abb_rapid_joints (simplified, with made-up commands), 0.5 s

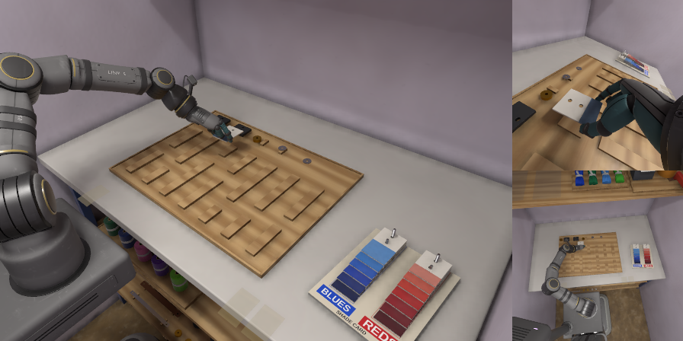R joints -63 57 -65 94 8 43 112, 573 25 82, 44 -2 -90, -1 -100 1, 33, tips 13 8 104, 13 69 106, 5 38 53. Torso joints 514. Base. Camera -26 -636 651, 58 53 -62, 65 -76 -4
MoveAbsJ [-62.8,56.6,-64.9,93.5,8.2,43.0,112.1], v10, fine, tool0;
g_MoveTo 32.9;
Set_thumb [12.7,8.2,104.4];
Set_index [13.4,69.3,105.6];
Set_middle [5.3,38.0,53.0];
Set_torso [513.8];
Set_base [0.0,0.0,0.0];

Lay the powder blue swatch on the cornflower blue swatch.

MoveAbsJ [-52.0,50.8,-65.0,103.1,7.1,29.2,102.0], v200, fine, tool0;
g_MoveTo 17.4;
Set_thumb [13.7,23.5,102.6];
Set_index [14.5,53.3,103.6];
Set_middle [5.3,38.0,52.9];
